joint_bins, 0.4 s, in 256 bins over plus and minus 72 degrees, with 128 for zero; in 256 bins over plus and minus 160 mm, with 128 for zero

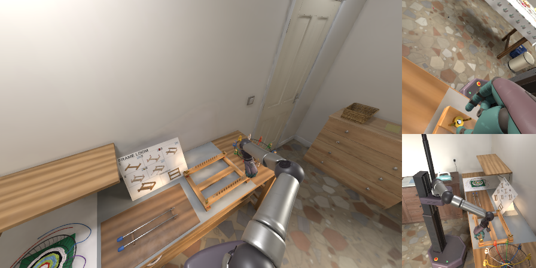R joints 50 83 57 56 108 -93 -17, 543 -306 87, 17 5 -98, -94 -30 -18, 15, tips 15 25 125, 15 68 125, 7 44 74, -10 40 66, -21 39 60. Torso joints 850. Base. Camera 29 135 890, 78 -15 -60, -19 -98 0

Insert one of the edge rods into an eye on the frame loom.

123 125 127 122 130 117 125 40 128 128 128 128 128 128 128 128 128 128 128 128 128 128 128 128 128 128 128
